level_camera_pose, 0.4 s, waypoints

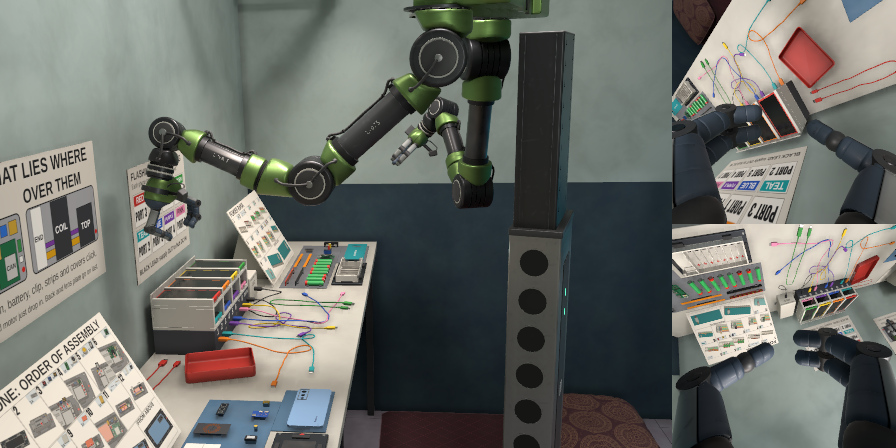R 182 316 2224, -71 68 -19, 0 -26 -97, 19, tips 0 -19 130, 12 17 131, -12 18 130. L -377 374 1558, 23 93 29, -65 37 -66, 44, tips 0 32 129, 12 -29 131, -12 -30 131. Base. Camera 735, -1 23 97, 100 3 0
R545579806429568481500474403019t500500500i500500500m500500500 L406593639523593529435537434044t500500500i500500500m500500500 B500500500

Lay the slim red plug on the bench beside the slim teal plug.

R545579806429568481501474404019m500500499 L406593640523593528434537434044t500499501 B468570506
